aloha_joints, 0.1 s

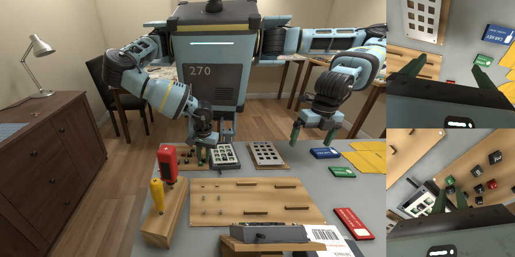R joints 103 9 -119 104 78 -62 -70, 357 -4 20, 0 1 -100, -21 -98 -1, 23. L joints 125 79 -124 128 82 -74 59, 345 370 127, 1 -1 -100, -17 99 -1, 110. Torso joints 476. Base. Camera 901 62 510, -83 -16 -53, -17 98 -3
[2.175, 1.378, -2.169, 2.229, 1.427, -1.289, 1.023, 1.00, 1.804, 0.158, -2.072, 1.810, 1.370, -1.079, -1.217, 0.21, 0.476, 0.000, 0.000, 0.000]

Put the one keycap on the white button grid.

[2.175, 1.378, -2.170, 2.229, 1.427, -1.289, 1.023, 1.00, 1.804, 0.158, -2.072, 1.810, 1.370, -1.078, -1.217, 0.11, 0.476, 0.000, 0.000, 0.000]
